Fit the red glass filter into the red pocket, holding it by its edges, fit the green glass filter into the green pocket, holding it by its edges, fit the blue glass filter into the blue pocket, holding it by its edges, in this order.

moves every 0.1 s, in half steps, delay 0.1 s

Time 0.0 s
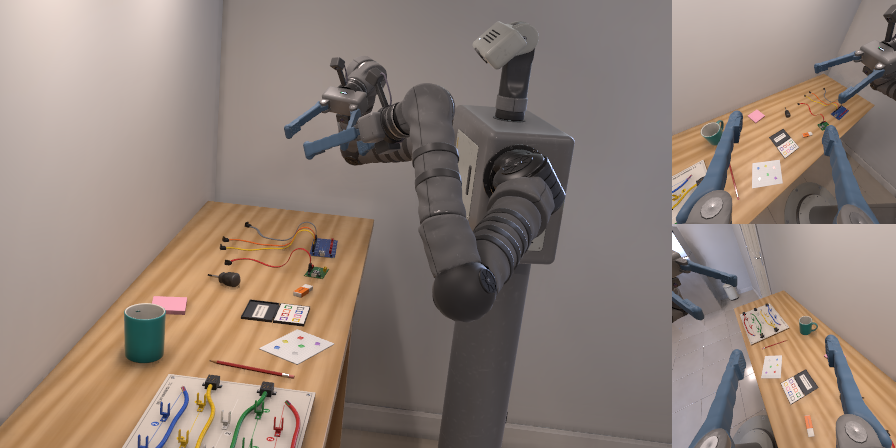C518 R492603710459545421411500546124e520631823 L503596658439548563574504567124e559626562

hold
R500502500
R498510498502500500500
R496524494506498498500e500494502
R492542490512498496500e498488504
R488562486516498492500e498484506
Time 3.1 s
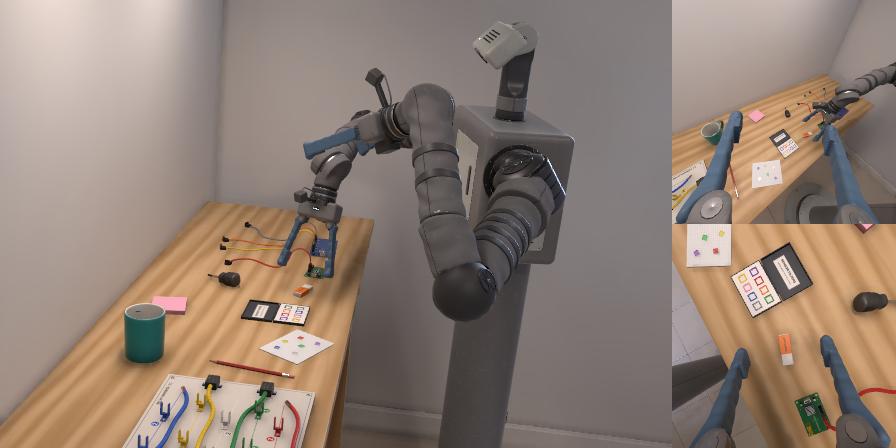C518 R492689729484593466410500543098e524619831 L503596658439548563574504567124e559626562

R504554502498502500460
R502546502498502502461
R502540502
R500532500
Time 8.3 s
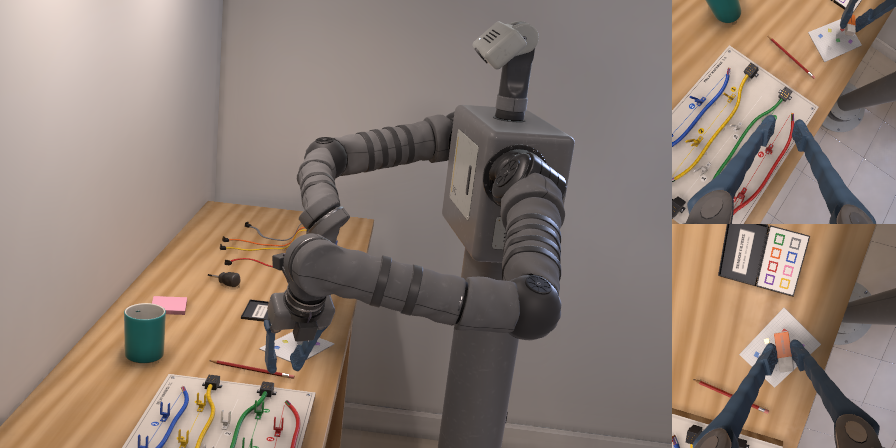C518 R497692658493598520595501531021e499618729 L490675582483588544593500536028e583628555

R502522490e508510488
R500524496500510500500e504504494
R500522500500504500500e502502496
R500516500
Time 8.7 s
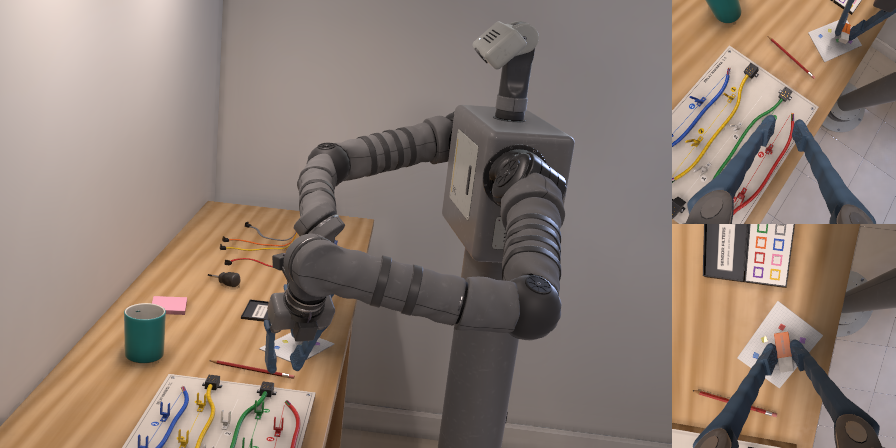C518 R497695656495598520598500520021e501621726 L490675582483588544593500536028e583628555

R500510500
hold
hold
hold
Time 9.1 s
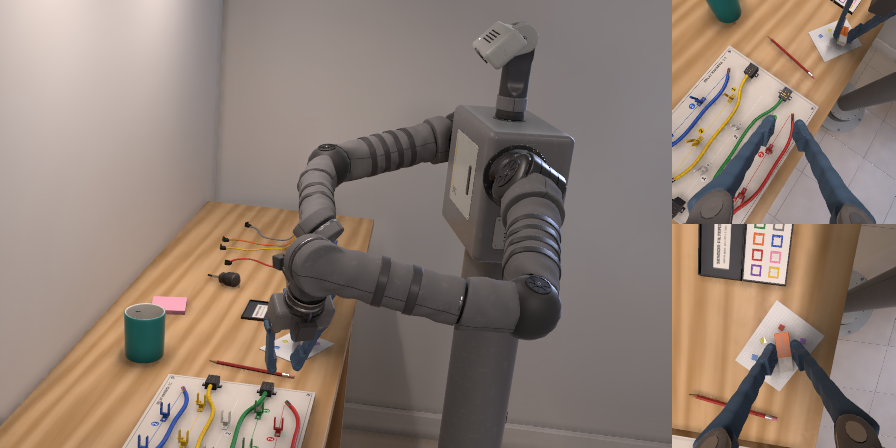C518 R497697656496598520598500520021e501622726 L490675582483588544593500536028e583628555

R500502496500502500500
R500504492
R500506490500504500500
R500506492
R500508496
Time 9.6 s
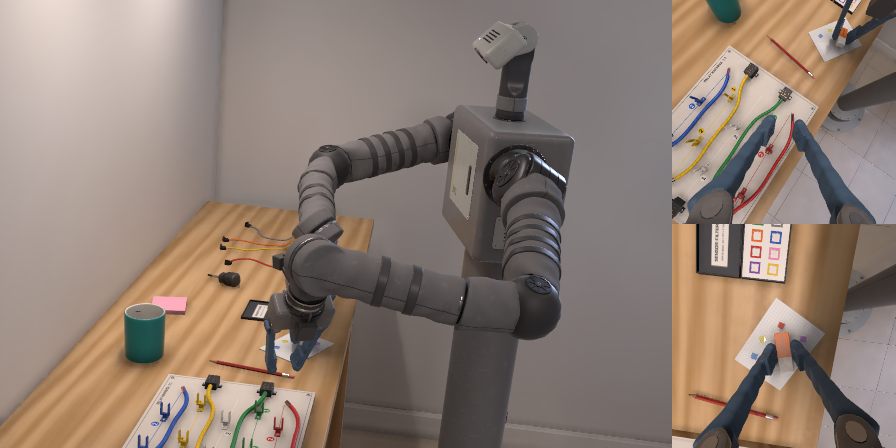C518 R497698655496598520598500518021e502622725 L490675582483588544593500536028e583628555

R500508498
hold
hold
hold
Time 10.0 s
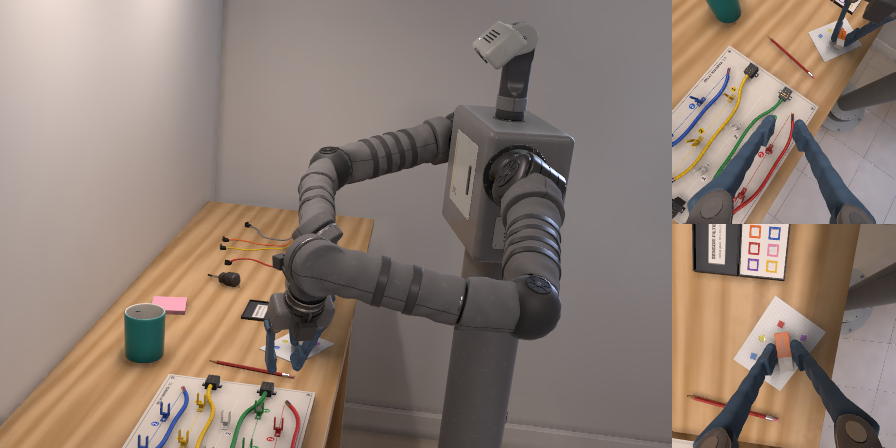C518 R497699655496598520598500518021e502623724 L490675582483588544593500536028e583628555

R498500504
R498498508
hold
hold
hold
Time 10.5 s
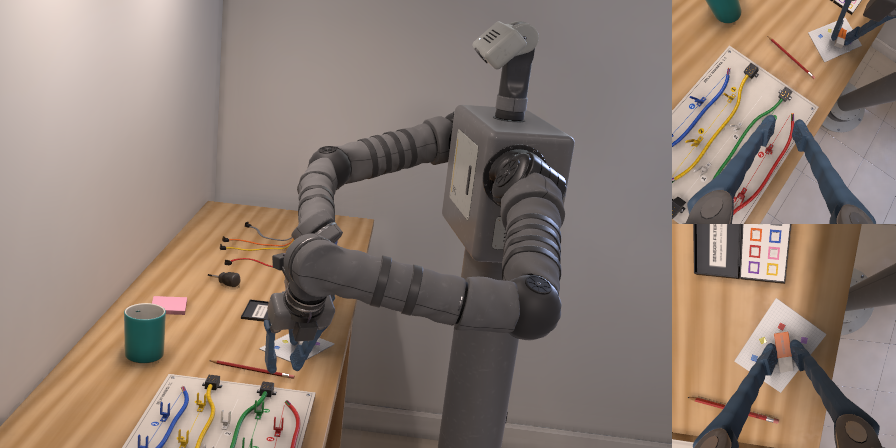C518 R496699656496598520598500518021e502623725 L490675582483588544593500536028e583628555

hold
R500500506
R498500512498500500500
R497500520
R497500524
R497500528
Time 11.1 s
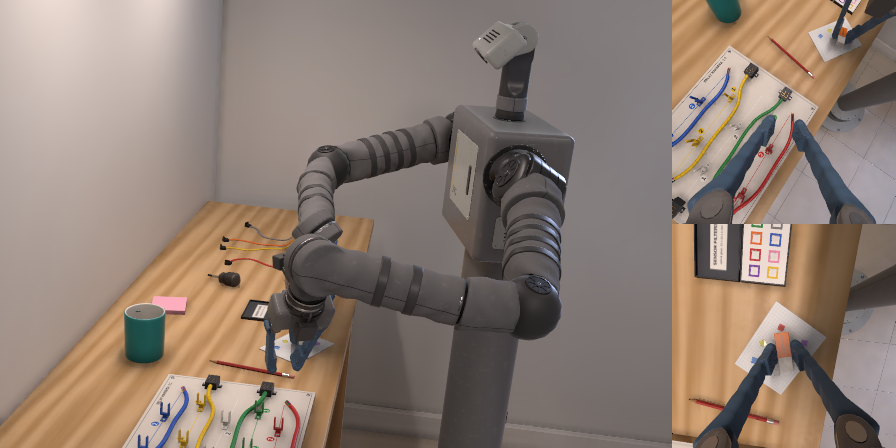C518 R496699657496598520598501518021e501623727 L490675582483588544593500536028e583628555

R497500530
R495500530
R495500526
R497500520
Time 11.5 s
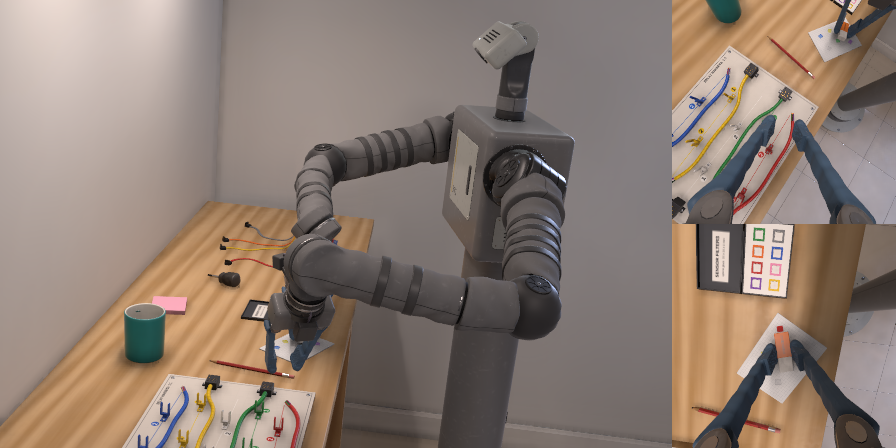C518 R496699662496598519598501518021e499623732 L490675582483588544593500536028e583628555

R498500514
R498500508
hold
hold
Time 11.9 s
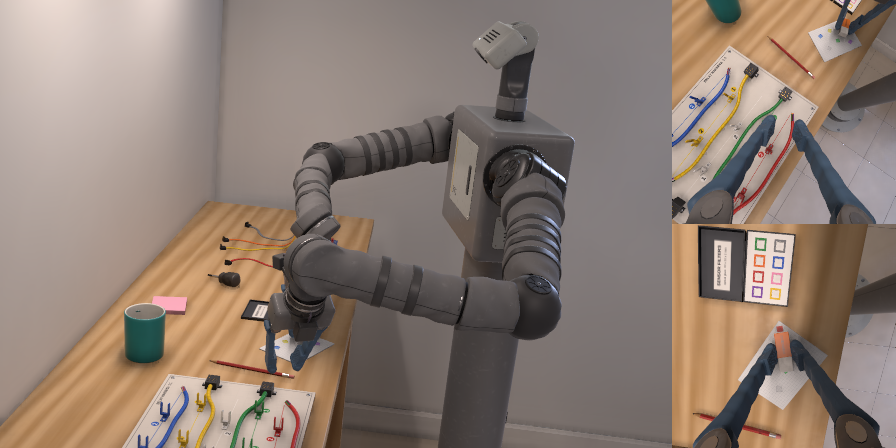C518 R495699665496598519598501518021e498623735 L490675582483588544593500536028e583628555

R500500502
hold
hold
hold
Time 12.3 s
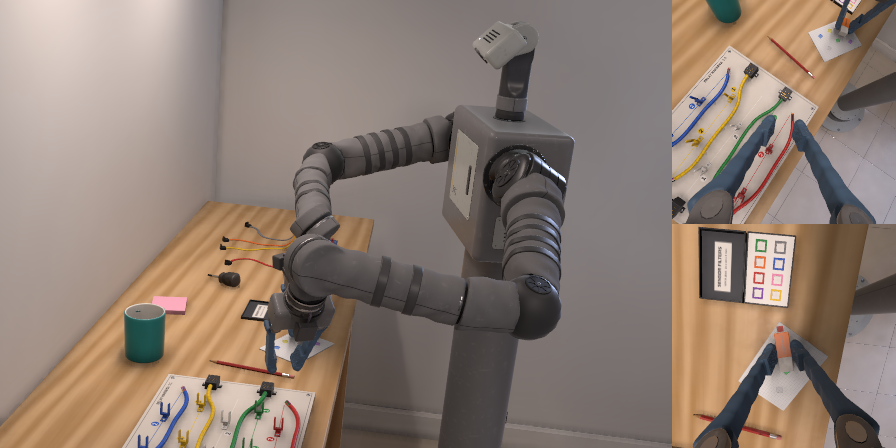C518 R495699665496598519598500518021e498623735 L490675582483588544593500536028e583628555

R500500504
R500500510
R498500512
hold
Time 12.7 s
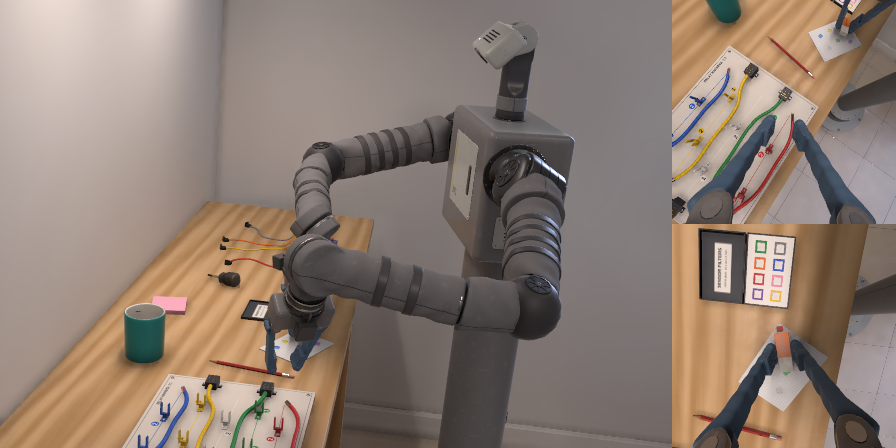C518 R495699666496598519598501518021e498623736 L490675582483588544593500536028e583628555

R500500504
hold
R500494498
R500484496 L500500504
R500470504500498500500 L501502522
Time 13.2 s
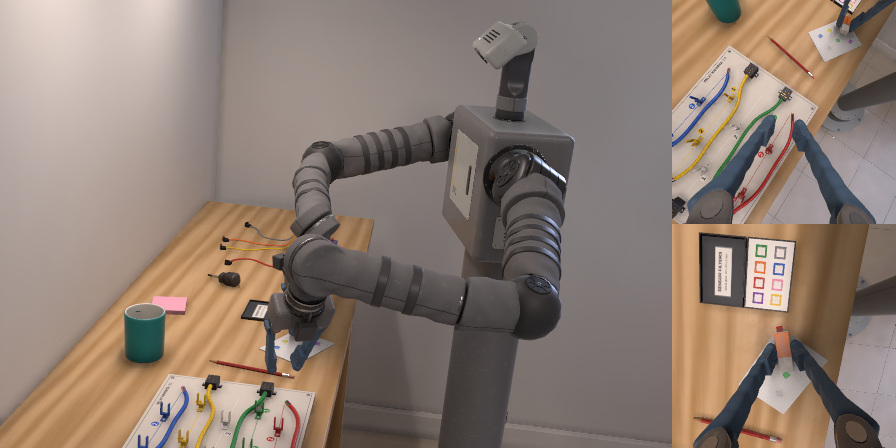C518 R495699667496598519598501518021e498623737 L490675582483588544593500536028e583628555

R501458524500494500500 L501506546500502500500
R500450560500488498500 L502510582500504500500
R499450594500484498500 L505514610500506498500
R497454618500482498500 L506518630500508500500e477542519
